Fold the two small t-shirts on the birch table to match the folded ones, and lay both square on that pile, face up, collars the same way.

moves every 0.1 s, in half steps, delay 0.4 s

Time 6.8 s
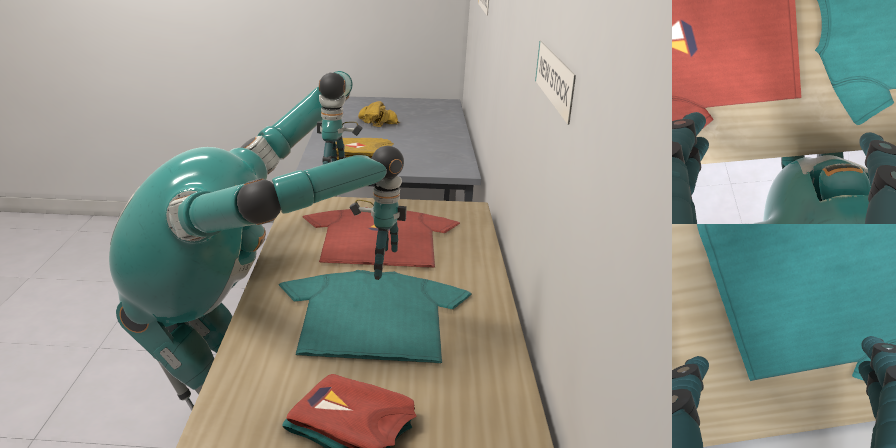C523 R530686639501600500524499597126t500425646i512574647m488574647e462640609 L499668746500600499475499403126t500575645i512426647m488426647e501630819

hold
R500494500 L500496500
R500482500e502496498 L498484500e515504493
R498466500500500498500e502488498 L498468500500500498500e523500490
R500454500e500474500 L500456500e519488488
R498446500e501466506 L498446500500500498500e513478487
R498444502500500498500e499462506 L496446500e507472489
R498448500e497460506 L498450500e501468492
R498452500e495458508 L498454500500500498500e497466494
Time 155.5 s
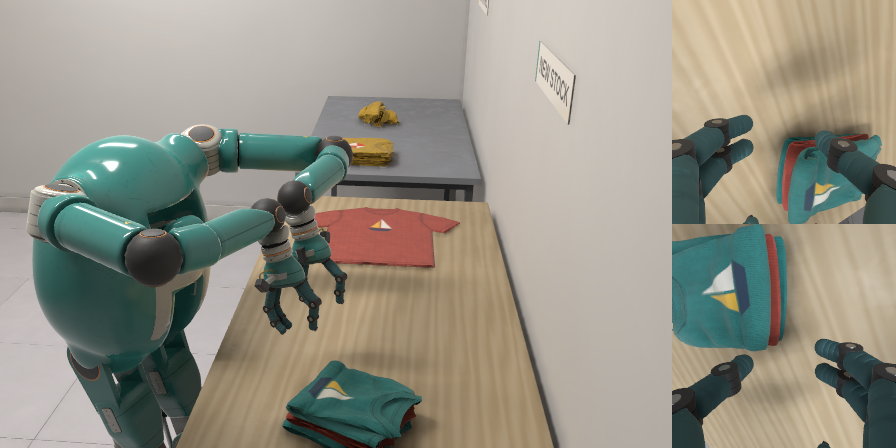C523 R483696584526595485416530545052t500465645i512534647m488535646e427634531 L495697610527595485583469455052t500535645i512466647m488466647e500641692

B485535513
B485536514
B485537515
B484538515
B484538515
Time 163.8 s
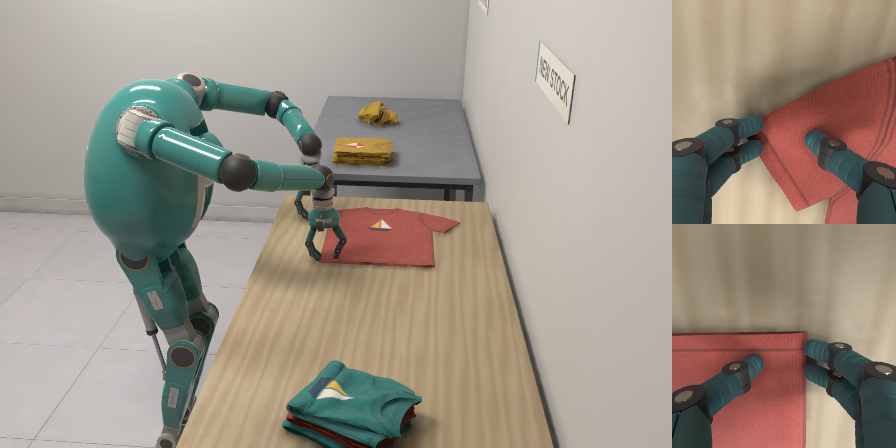C523 R495732743507600500401507507034t500474646i512525646m488525646e440653693 L483733821503600500600497492035t500527646i512475646m488475646e450658888

Li500500501m500499502
hold
Ri500502501m500502501
L502506500502498498500
hold
Lm500499502
Rt500505500i500497501m500498501 Lt500496500i500505500m500503501
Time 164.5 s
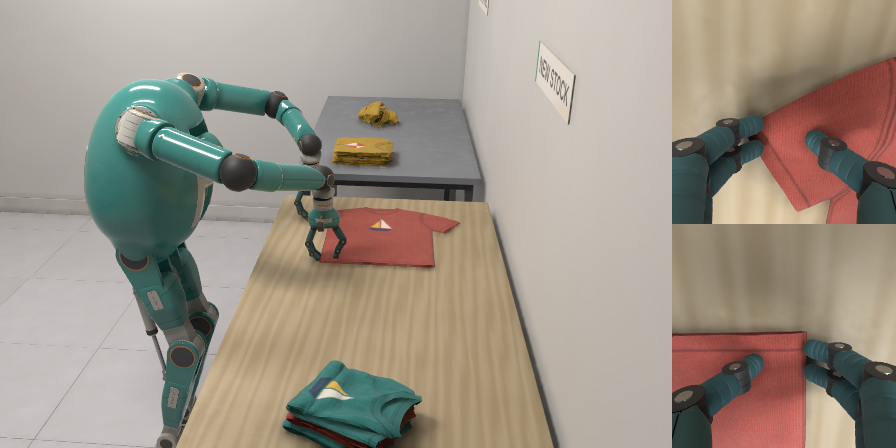C523 R495732743506600500400506507034t500474646i512525646m488525646e441654693 L483733821503600499600497492035t500527646i512475647m488475646e450658888

R500506500t500506500i500496501m500496501 Lt500495500i500506500m500505501
Rt500506499 L502506500t500495500i500506500m500505500
R502504500t500506499i500495500m500495500 L502504500t500495500i500506500m500501500
Rt500506500i500494500m500494500 Lt500495500i500506500m500499500
Ri500494500 Lt500495500i500506499
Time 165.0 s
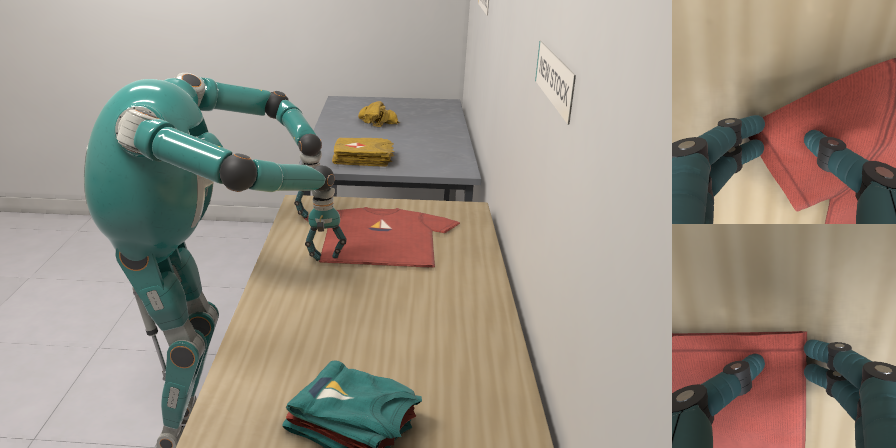C523 R495732743506600500400506507030t500477646i512524647m488524647e441653693 L483733821503600500600497493030t500524646i512478647m488476647e450658888

Rt500505500i500495500m500495500 Lt500495500i500506499
R502504500t500505500i500494500m500495500 Lt500495500i500506500
R502506500t500506500i500494500m500495500 L502506502t500495500i500505500
Rt500505500i500494500m500495500 Lt500495500i500505500
R500506500t500506500i500494500m500495500 Lt500495500i500506500
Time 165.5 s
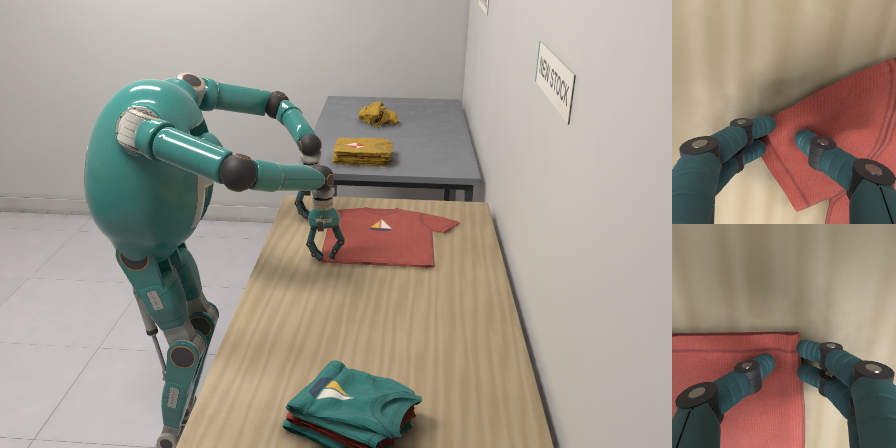C523 R495732743507600500400507507016t500485646i512517647m488518647e441653693 L483733820503600500600497493018t500517646i512486647m488477646e450658888

R498508500t500506500i500494500m500495500 Lt500495500i500505500
Rt500506500i500494500m500495500 L500508500t500495500i500506500
Rt500501500i500494500m500495500 Lt500494500i500506500
R496510500t500500499i500494500m500494500 Lt500494500
Ri500493499m500494500 Lt500496499i500502499
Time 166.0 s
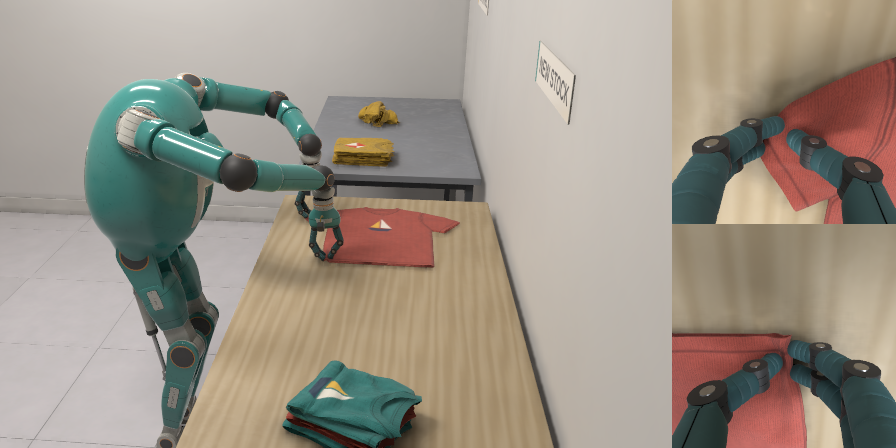C523 R496732743508600500401508507003t500491646i512510647m488511647e441653693 L483733821504600500600496493008t500510646i512493647m488476646e450658888

Rm500493499 Lt500491495i500508496m500507499
Rt500507498i500495498m500496498 L500506502t500483490i500515492m500514496
R500508500t500516493i500489494m500490495 Lt500479487i500519490m500518495
R500506500t500523488i500483491m500485491 Lt500482489m500513496
Rt500524486i500481489m500483490 L502504500
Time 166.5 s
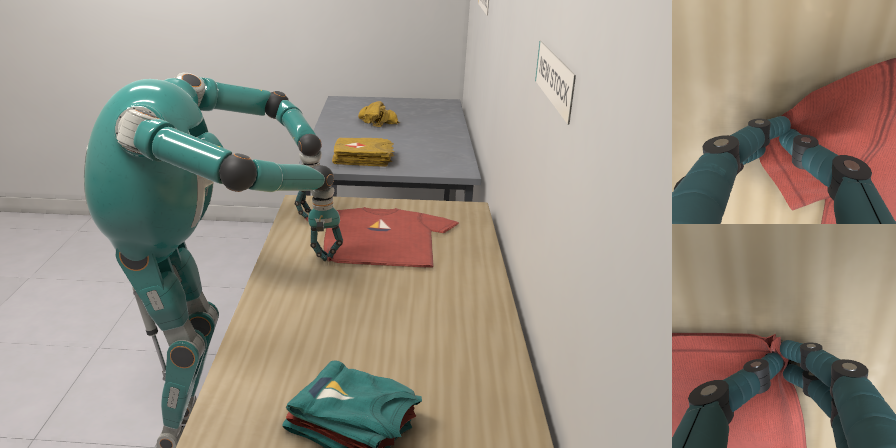C523 R496732743508600500401508507000t500490646i512504648m488505648e440653693 L483733820504600500600496493000t500503645i512498647m488478646e450658887

Ri500482490m500483491 L502506500t500485491
hold
R498506500t500523487
R498508500
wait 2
L500508500
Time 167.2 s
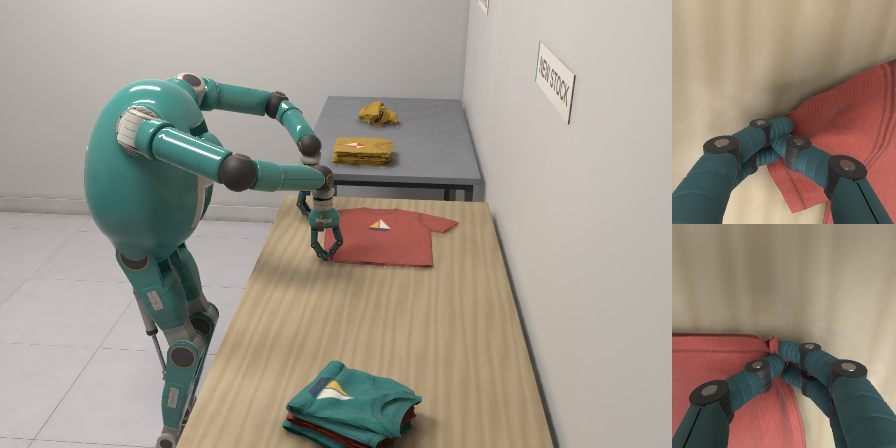C523 R496732743508600500401508507000t500492646i512503647m488504646e441653693 L483733821504600500600496493000t500497642i512499646m488491643e450658887

R498510498
hold
R498508500 L502506500
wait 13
L500496500t500489493i500513493m500502499
L500490502t500506500i500497499m500494502
L502484500t500526503i500478501m500484504
L502482500t500531503i500472501m500481504
Li500476501
L502498500500500502500t500513501
L502500498t500505500
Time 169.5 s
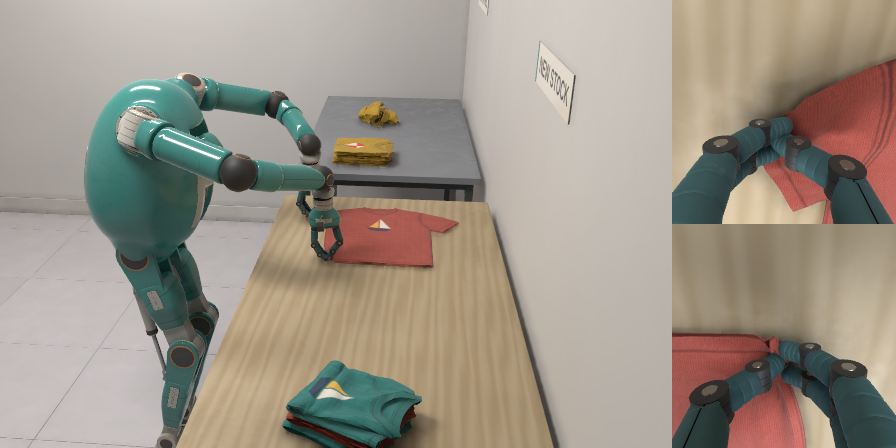C523 R496732743508600500401508507000t500492645i512503647m488504646e441654693 L483732821504600500600496493000t500498642i512498646m488490643e450658888

L504498498
L504500500500502502500
L504500500
L506500498498500502500
L506500498
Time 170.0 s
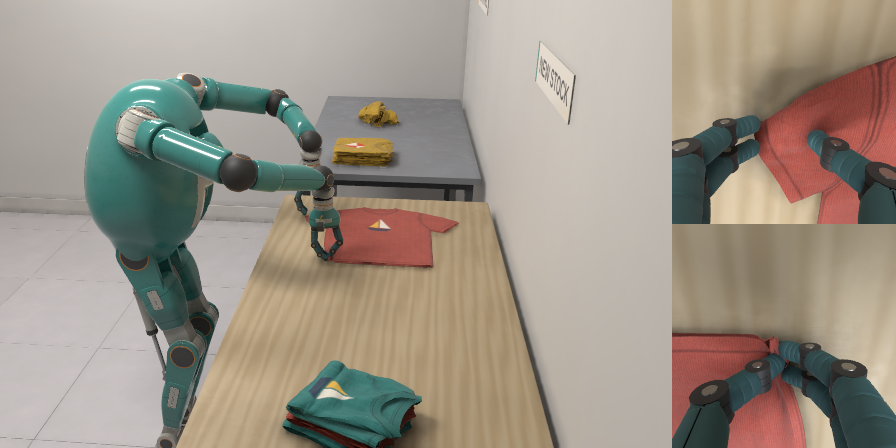C523 R496732743508600500401508507000t500492645i512503647m488504646e441654693 L484729821503600500600497493041t500530646i512471647m488471647e451657888

L504500500500500502500
L504500500500500502500
L504500498500500502500
L504500498500500502500
L504500500500500502500
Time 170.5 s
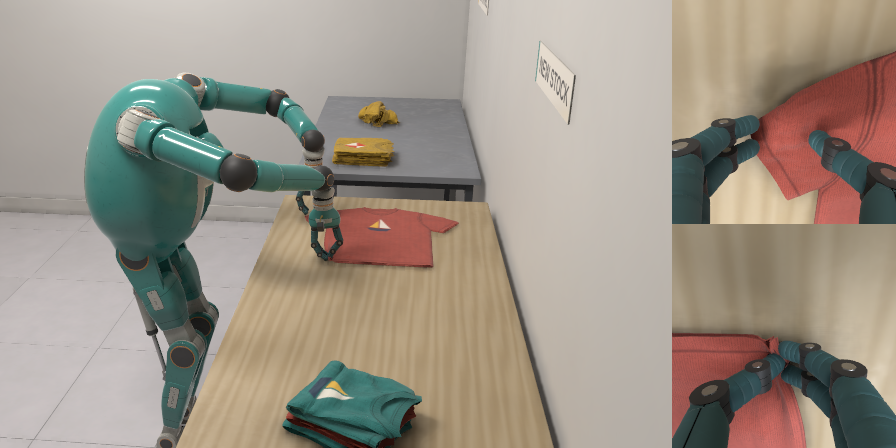C523 R496732743508600500401508507000t500492645i512503647m488504646e441654693 L485729820502600500600498492042t500530645i512471647m488471647e451657887

L502500500
hold
hold
L504506498
L508512495
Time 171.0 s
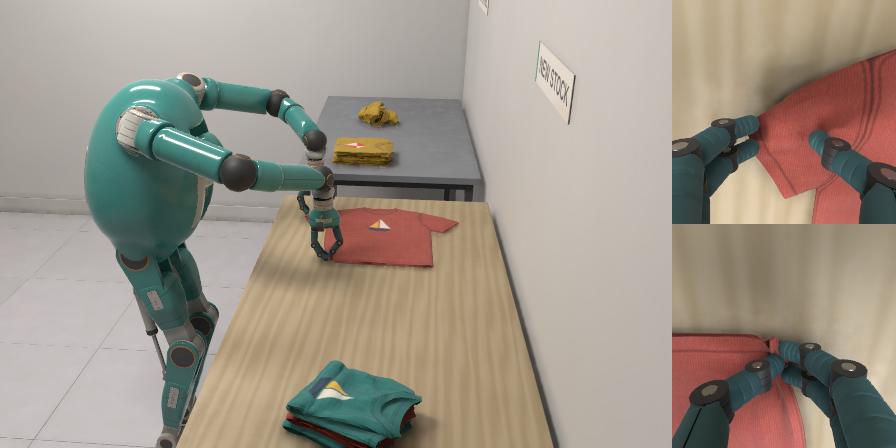C523 R496732743508600500401508507000t500492645i512503647m488504646e441654693 L486729820500600500600500492042t500530645i512471647m488471647e451656886

L508516493
L508514493
hold
L502504500
L500502500
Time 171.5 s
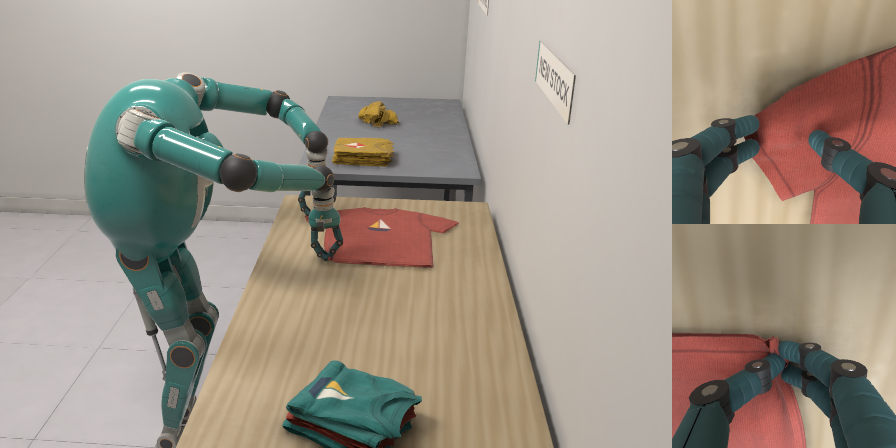C523 R496732743508600500401508507000t500492645i512503647m488504646e441654693 L487730819500600500600500492042t500530645i512471647m488471647e452657885

hold
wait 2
L500502500
L500504500
L502506500
L502508500
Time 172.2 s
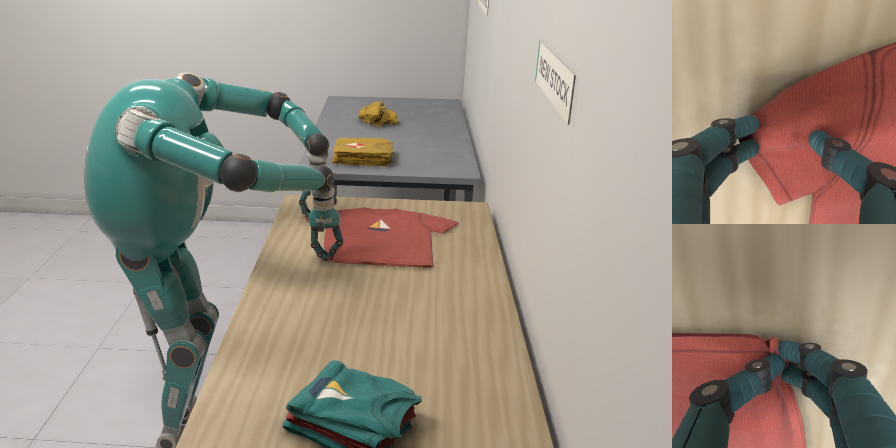C523 R496732743508600500401508507000t500492645i512503647m488504646e441654693 L487732819500600500600500492042t500530645i512471647m488471647e452658884

L500508500
L500508500
hold
L500508500
hold
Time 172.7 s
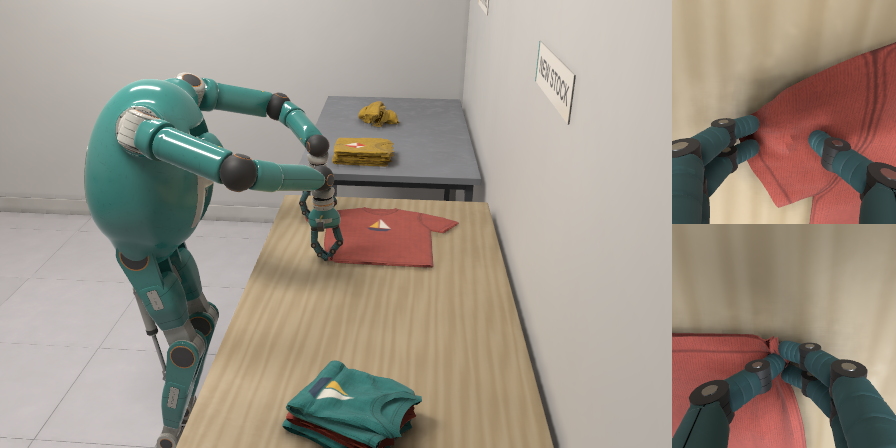C523 R496732743508600500401508507000t500492645i512503647m488504646e441654693 L487733819500600500600500492042t500530645i512471647m488471647e452659884

hold
Lt500495500i500505500m500505500
hold
L500506500
Lt500495500i500505500m500504500
Lt500495500i500505500m500504500
Lt500495500i500505500m500504500
Lt500495500i500505500m500504500
Lt500495500i500505500m500504500
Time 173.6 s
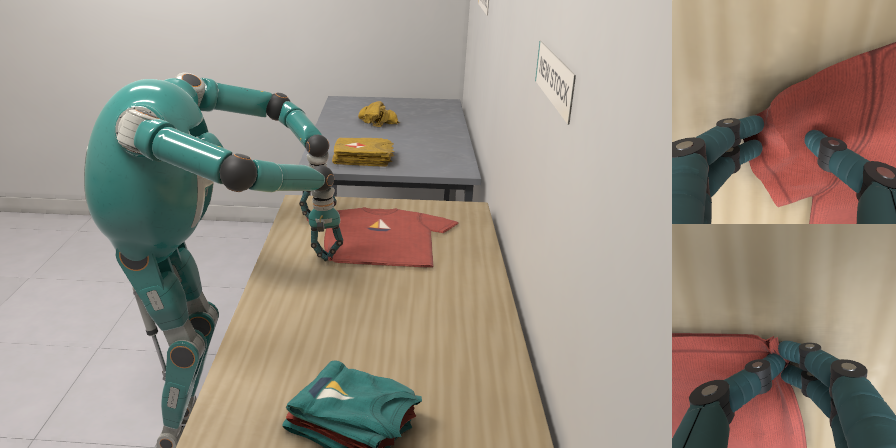C523 R496732743508600500401508507000t500492645i512503647m488504646e441654693 L487733819500600499600500492033t500526645i512476646m488474646e452659884

Lt500495500i500505500m500504500
Lt500495500i500505500m500504501
Lt500495500i500505500m500504501
L498506502t500494500i500505500m500504500
Lt500494500i500505500m500505500
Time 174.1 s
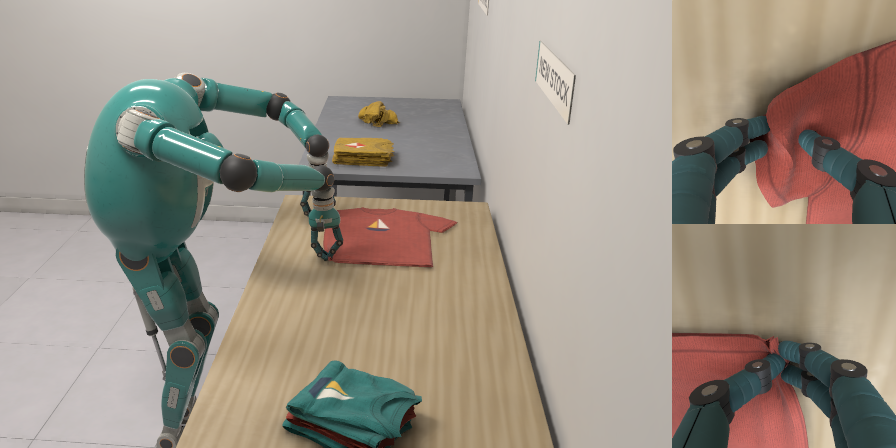C523 R496732743508600500401508507000t500492645i512503647m488504646e441654693 L487733818500600499600499492022t500520646i512483647m488480646e452659884

Lt500494500i500505500m500505500
Lt500494500i500505500m500505500
Lt500494500i500506500m500505500
Lt500494500i500506500m500505500
Lt500499499i500506499m500505500
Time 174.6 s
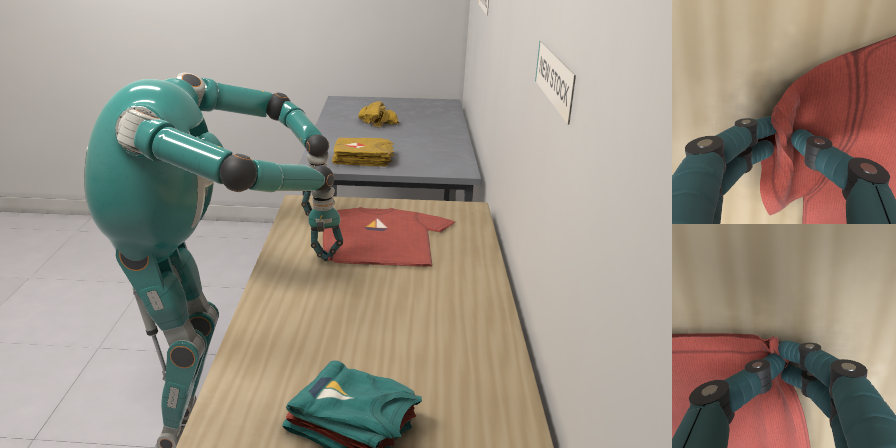C523 R496732743508600500401508507000t500492645i512503647m488504646e441654693 L487733819500600499600499492009t500514646i512490647m488485647e452659884

Li500507499m500505500
Lm500506500
hold
Li500502499m500506500
Lt500498499i500503499m500502499
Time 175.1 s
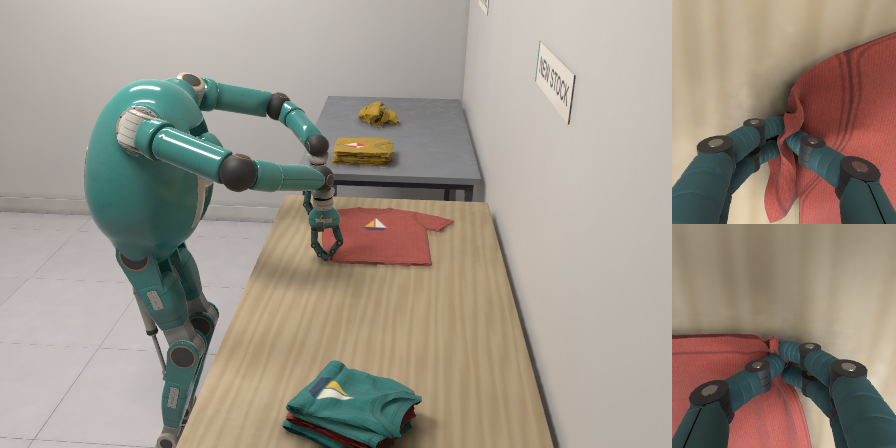C523 R496732743508600500401508507000t500492645i512503647m488504646e441654693 L487733819500600499600499492001t500511646i512495647m488492647e452659884

Lt500490496i500509496m500507497
Lt500482491i500515492m500513493
Lt500476488i500519490m500517491
Li500519490
hold
hold
hold
L500508502
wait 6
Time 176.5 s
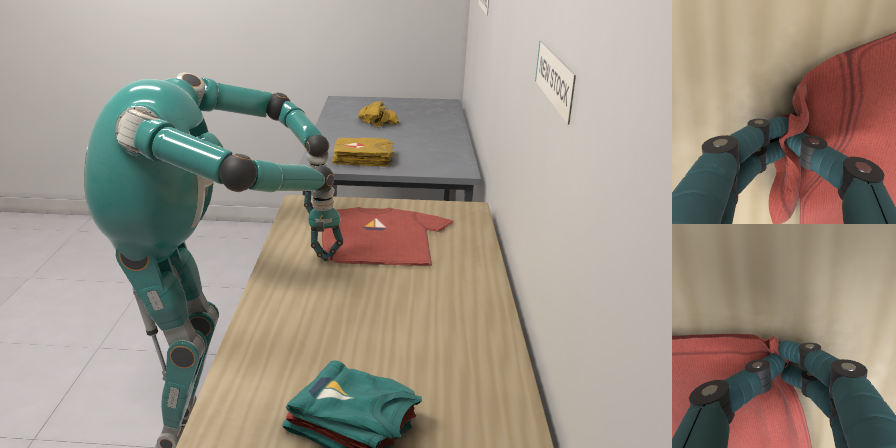C523 R496732743508600500401508507000t500492645i512503647m488504646e441654693 L487733819500600499600500492000t500511645i512497647m488496646e452659884

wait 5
R498500498 L504494502
R498490498498502502500 L508482499502500500500
R500482500 L512470499502500498500
R500476500500500502500 L512464499
R498476500 L512462499500500498500
R498476500 L512462497500500496500
R498472500 L510460499
R498470500 L510456499500500498500
R498468500 L510452499500500498500
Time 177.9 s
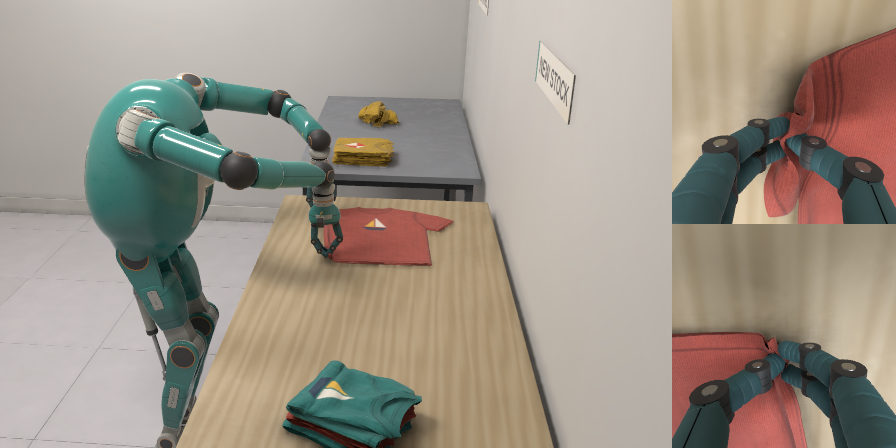C523 R496728743506600499401507508000t500492645i512503647m488504646e441651692 L490726819501600500600499492000t500511645i512497647m488496646e453655884

R496464500 L508452499500500496500
R496460500 L506450500
R496460500 L504446500500498498500
R496456500 L502442498500498496500
R494450500 L500442500500500496500
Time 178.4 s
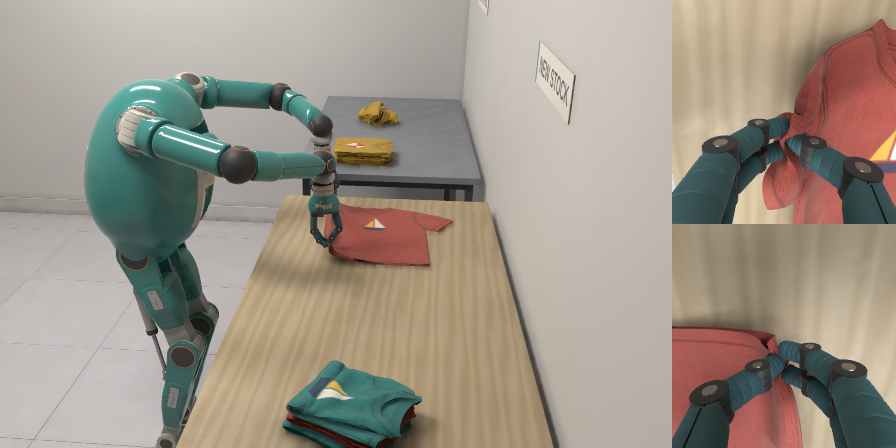C523 R495719743507600499401507508000t500492645i512503647m488504646e440646691 L493713818504600500600496492000t500511645i512497647m488496646e454648884

R492446501 L496440500
R490444503500500498500 L494438500500500498500
R488442501 L492436501500500496500
R486438501500500498500 L490434499500500496500
R482436501500500496500 L490432499500500496500
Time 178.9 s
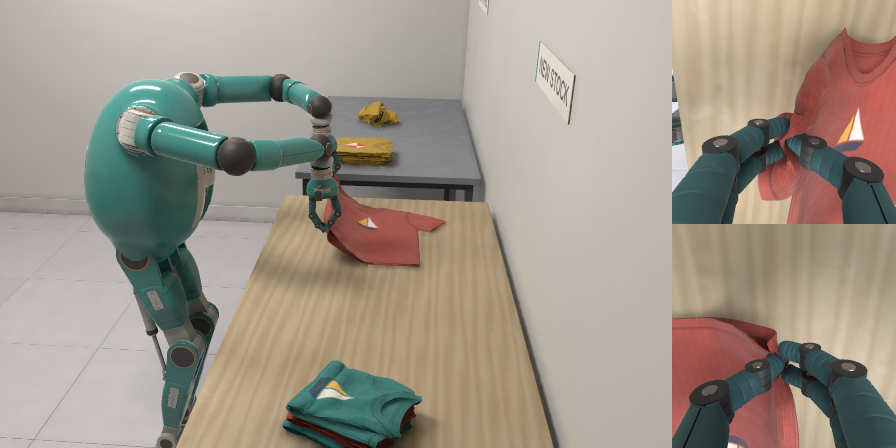C523 R494706743507600499401507508000t500492645i512503647m488504646e440639689 L494698818508600500599492493000t500511645i512497647m488496646e454640885

R482432503500500496500 L488432501
R480432502500500496500 L486432501500500498500
R480432502500500496500 L486432501500500496500
R478432502500500494500 L484434501500500496500
R476434502500500496500 L482434499500500496500
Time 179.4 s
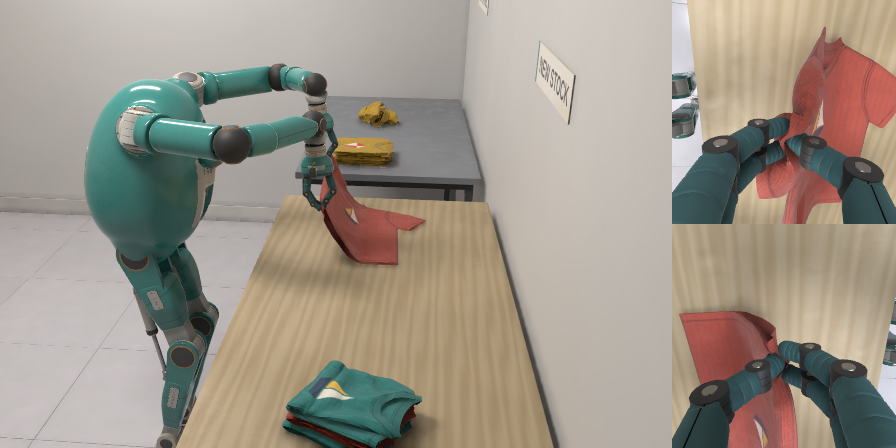C523 R490691744509600499401509508000t500492645i512503647m488504646e438632686 L492681818511599499599489493000t500511645i512497647m488496646e453633886

R478436502500500496500 L482436499500500496500e490454501
R476436504500500496500 L482436501500500496500e484442503
R476438502500500494500 L480438502500500494500e482448503
R474438502500500494500 L478438502500500494500e484458503
R472438502500500494500 L474438502500500494500e480452505
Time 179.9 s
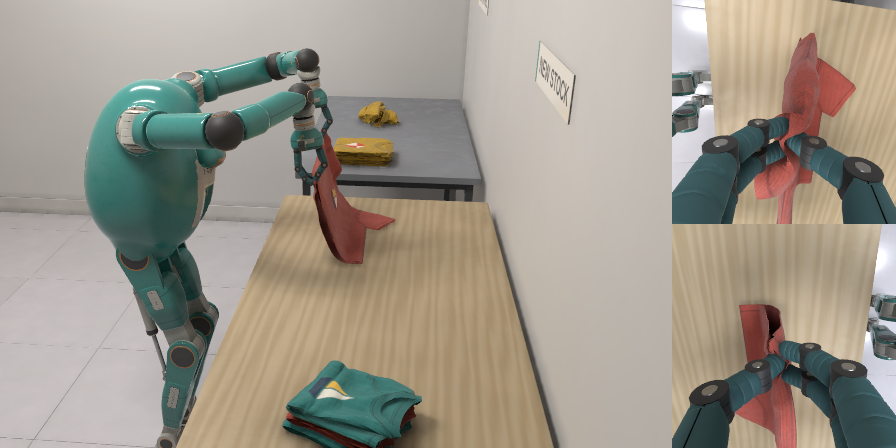C523 R485672744514599499401514508000t500492645i512503647m488504646e434623683 L487663818515599499599485493000t500511645i512497647m488496646e452624887

R470442502500500494500e484464495 L472442502500500494500e478450506
R468442504499500492500 L470442502499500492500
R466442503499500492500 L466442503499500492500e474458506
R466448503500500494500 L466448503500500494500t500478488e470454506
R466452503500500494500 L466454501500500494500
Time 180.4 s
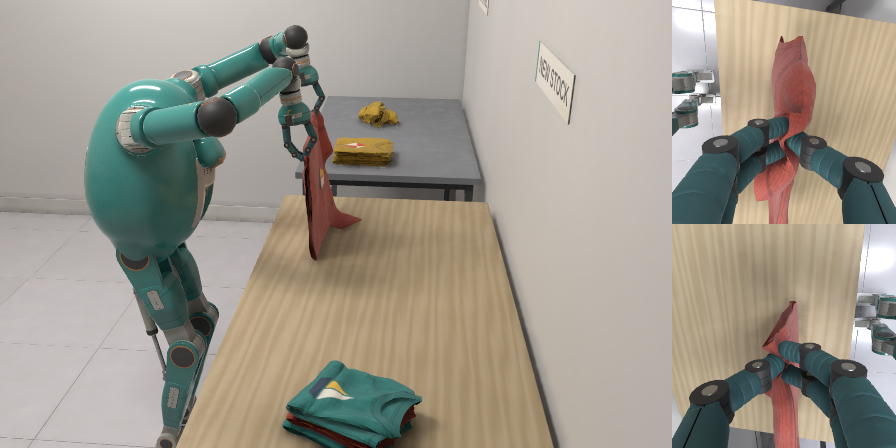C523 R478655745520598498402520508000t500492645i512503647m488504646e430614682 L481645819520598499598480493000t500511645i512497647m488496646e447610888

R466460505500500496500 L468460500500500494500
R466462505500500496500 L468460502500500494500
R466466503500500496500 L468466504500500496500e476472506
R466470503500500496500 L466472503500500496500e470466506
R466474503500500496500 L468476500e474472506
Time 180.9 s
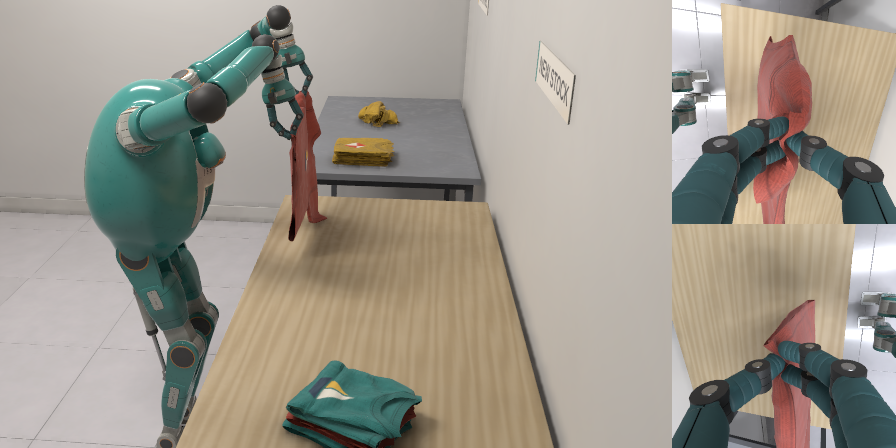C523 R468639745527596498404527507000t500492645i512503647m488504646e425605681 L472630819527596498596472493000t500511645i512497647m488496646e439597890

R466480503 L468478502500500498500e484484503
R466482503500500498500 L468482502500500498500e486490507
R466484503500500498500 L470484502
R468486502500500498500 L470486502500500498500
R472490502500500498500 L474490502
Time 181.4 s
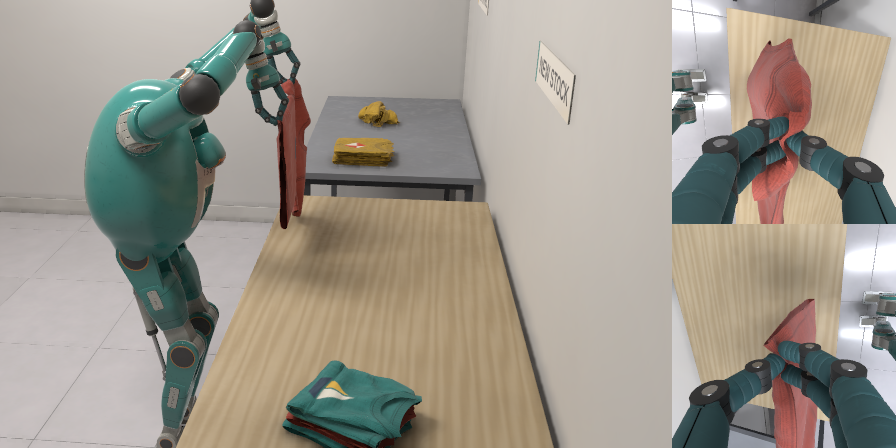C523 R458631746531595498405531507000t500492645i512503647m488504646e421600680 L463621820531595498595469493000t500511645i512497647m488496646e433590892

R482494501 L486494501
L496498500
hold
hold
L500500500500500498500
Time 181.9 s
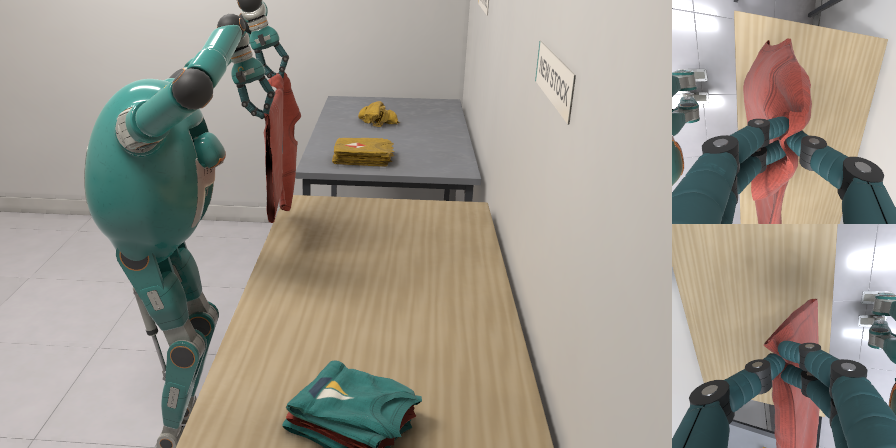C523 R450627747533594497406533507000t500492645i512503647m488504646e418597679 L455617821533594498594467493000t500511645i512497647m488496646e431588893

hold
hold
hold
hold
hold
